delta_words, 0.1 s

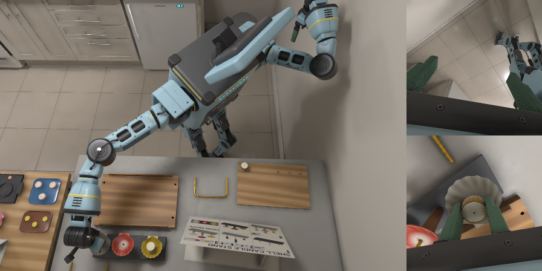R -466 1250 133, 0 100 -1, -92 0 39, 34. L 454 1003 1061, -1 100 1, -73 0 -68, 110. Base. Camera 1378, -2 89 45, 100 2 0

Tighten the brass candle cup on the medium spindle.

R right 1 cw 27 close 10 L right 0 B500500500
